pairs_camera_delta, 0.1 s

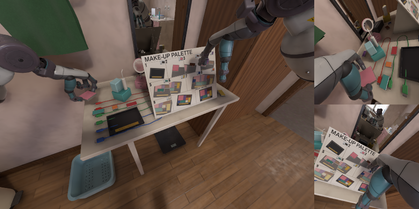R 220 -145 424, 0 71 70, -22 -68 70, 119, tips 21 -14 152, 30 130 154, 6 130 155. L -348 -47 520, -3 73 68, -36 63 -69, 35, tips 23 -21 141, 23 -96 143, 9 -56 79. Base. Camera 433, 0 -71 -70

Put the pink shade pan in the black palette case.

R: position x=+0 y=+0 z=+0 rotation rx=+0.0 ry=+0.1 rz=-0.1 | L: position x=+39 y=+31 z=-27 rotation rx=-2.0 ry=+11.9 rz=+11.6 grip=-15 thumb thumb_x=+1 thumb_y=-5 thumb_z=-1 index index_x=+1 index_y=+4 index_z=-1 middle middle_x=+0 middle_y=+0 middle_z=+0
